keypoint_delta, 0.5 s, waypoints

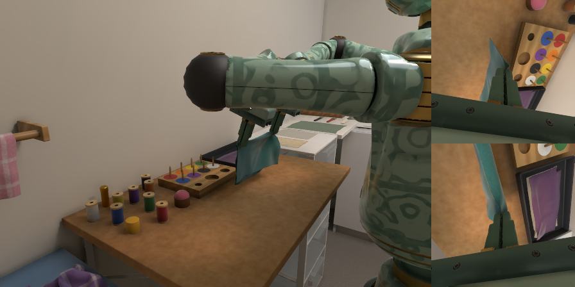R 193 207 926, -24 95 19, -76 -30 58, 2. L 73 206 768, -24 95 20, -75 -31 58, 2. Base. Camera 1238, 0 26 96, 100 1 0

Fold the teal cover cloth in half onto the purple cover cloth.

R500501500496498504502500498 L500500500 B501383500
